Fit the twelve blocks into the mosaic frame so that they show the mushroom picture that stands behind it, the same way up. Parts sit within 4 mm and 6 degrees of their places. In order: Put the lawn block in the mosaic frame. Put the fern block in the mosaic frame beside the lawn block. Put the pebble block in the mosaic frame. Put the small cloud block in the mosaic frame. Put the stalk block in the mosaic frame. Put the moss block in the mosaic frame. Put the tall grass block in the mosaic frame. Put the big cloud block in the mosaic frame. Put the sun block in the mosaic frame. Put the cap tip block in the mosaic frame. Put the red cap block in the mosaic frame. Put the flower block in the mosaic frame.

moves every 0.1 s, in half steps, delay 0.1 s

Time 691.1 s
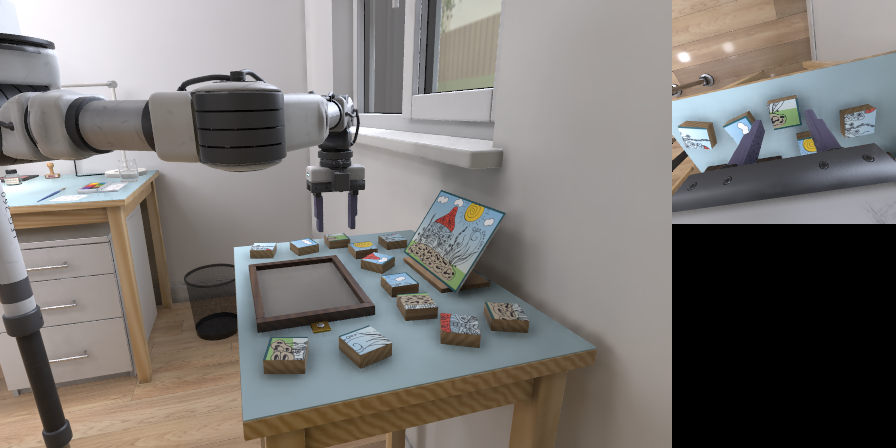C516 R499560445500600500596500527058e474504358

hold
R502514502
R502526502500500498500
R502532502
R500524500
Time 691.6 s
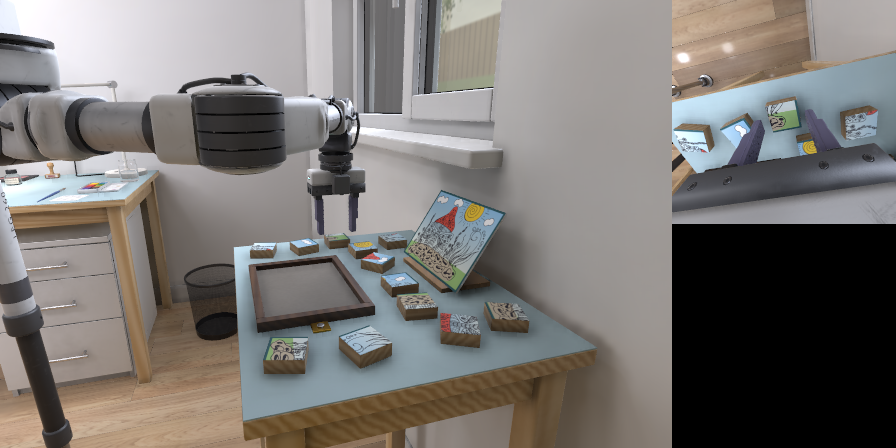C516 R500561445500600500596500527058e474505358

hold
hold
R500500500
hold
hold
R500500500500502500478
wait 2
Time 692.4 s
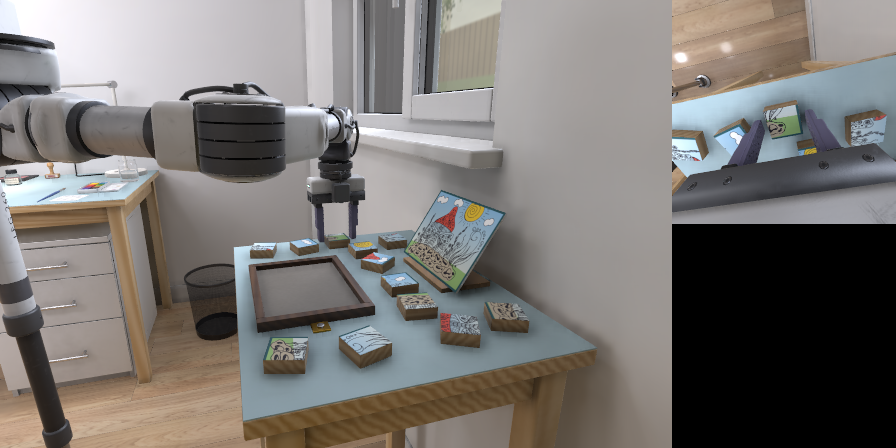C516 R500565445501600500596499527058e474507358

hold
hold
hold
R500488500
R502464500
R497452488500506500500e497472486
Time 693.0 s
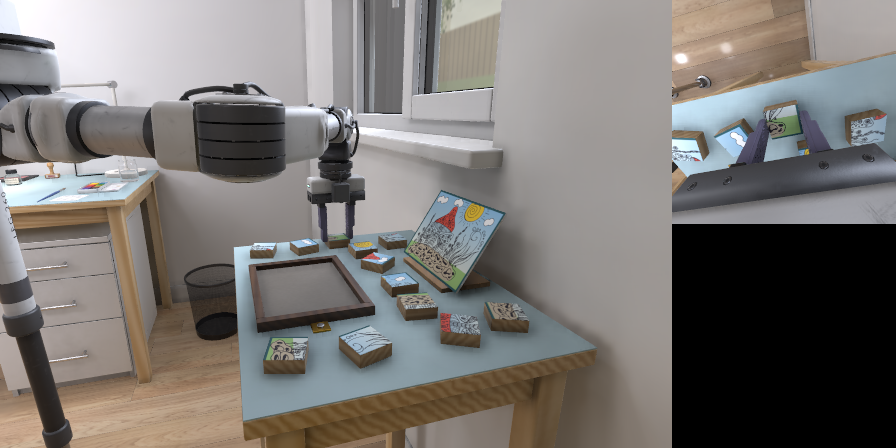C516 R500565445501600500596499526044e474507358

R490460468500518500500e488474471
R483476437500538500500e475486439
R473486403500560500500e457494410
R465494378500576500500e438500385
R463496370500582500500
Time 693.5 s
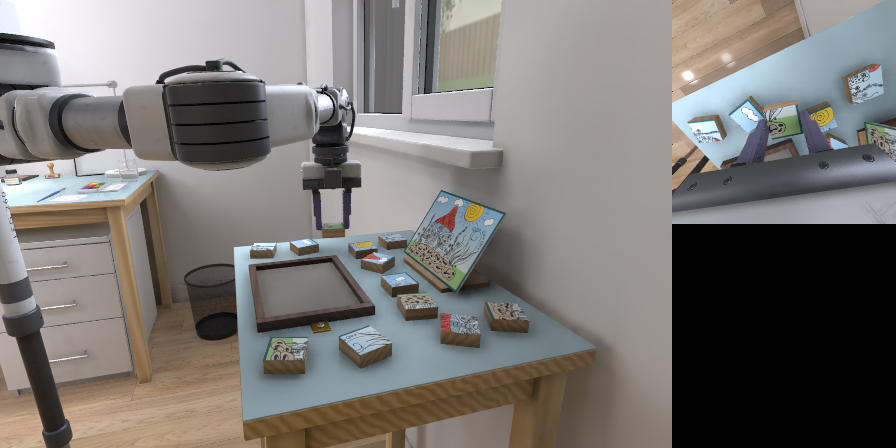C516 R497556434502600500600498502044e470502347

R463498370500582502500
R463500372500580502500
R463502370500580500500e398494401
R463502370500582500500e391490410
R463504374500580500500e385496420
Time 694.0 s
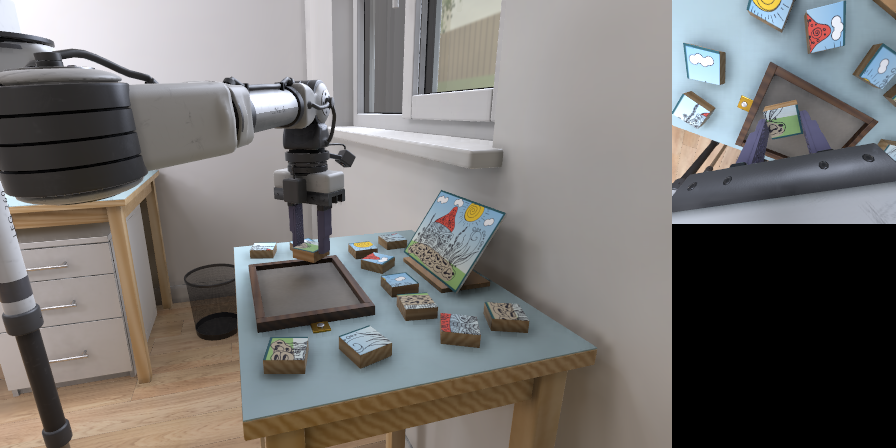C516 R489556404501600500582499443044e448503319

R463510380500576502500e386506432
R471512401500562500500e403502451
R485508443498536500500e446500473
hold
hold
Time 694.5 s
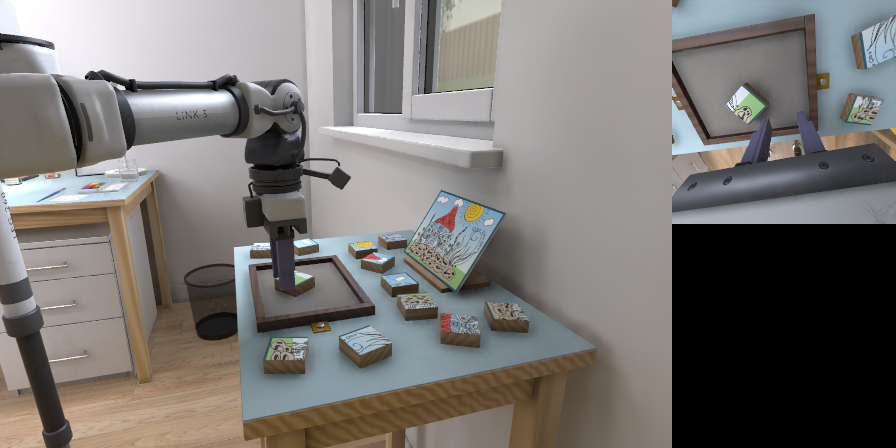C516 R481558375501600500532499405036e424503304

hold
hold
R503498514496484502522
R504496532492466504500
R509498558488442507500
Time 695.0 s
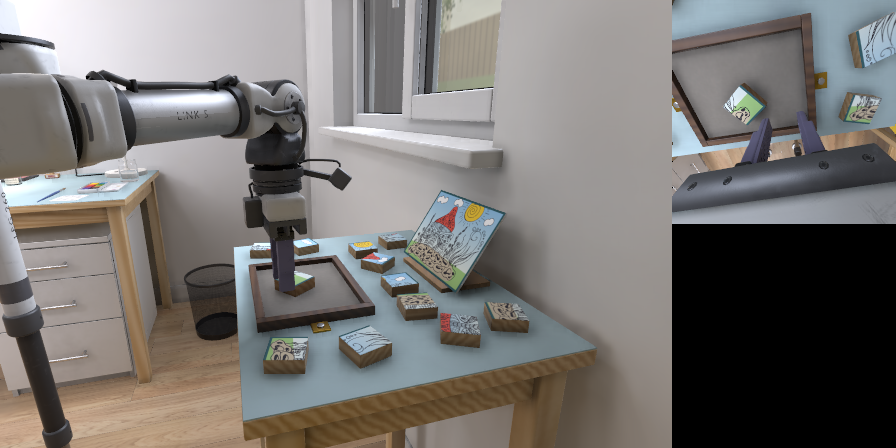C516 R481558375501600498534498406036e425503304

R512502569488428509500
R509504562489434511500e579484548
R506504542490456509500e558484541
R503502520494478504500
hold
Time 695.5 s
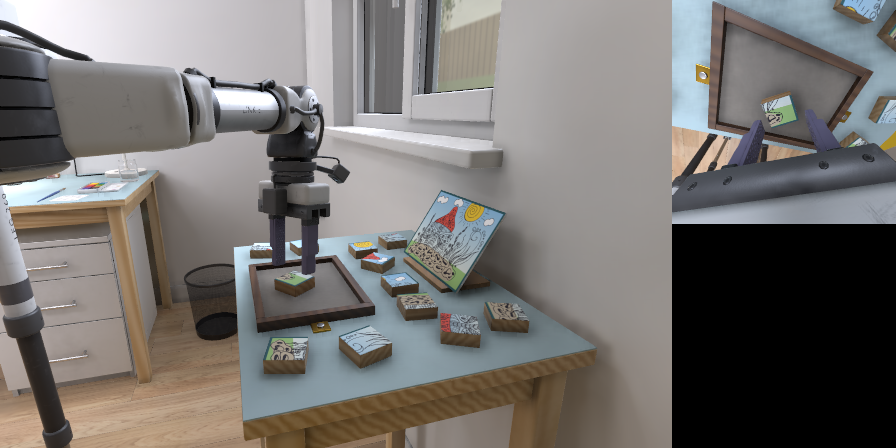C516 R483558388497599489573494432058e443499315

hold
hold
hold
R500506500512500497500
R500512498522498493500
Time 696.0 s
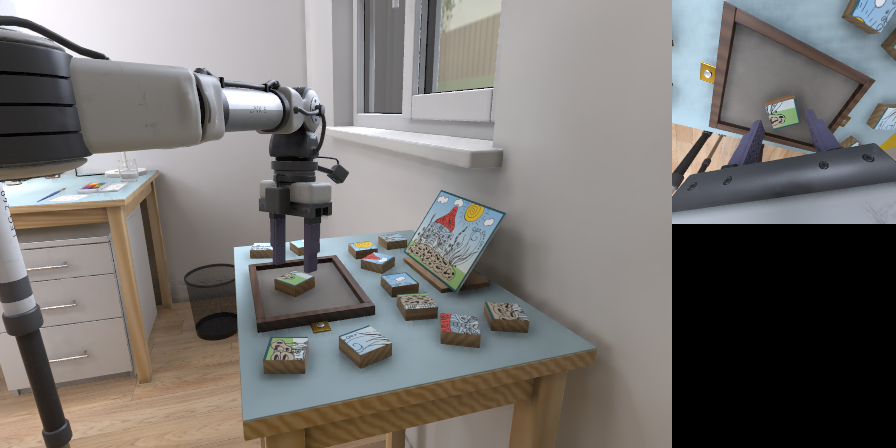C516 R483558390497599487577494437058e445499316

R500518496522498493500
R500520498512498495500
R500522500
R500518502502500500500
R500510500
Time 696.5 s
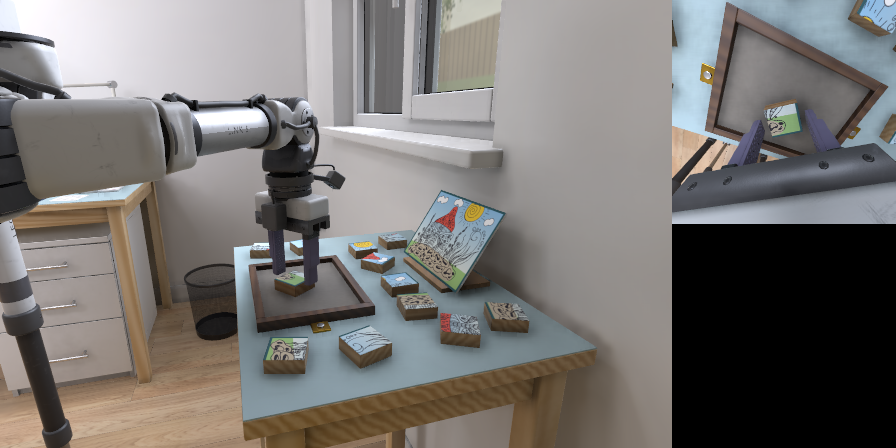C516 R483563390501600499578499437058e438506311

hold
hold
hold
R500500500500500500478
hold
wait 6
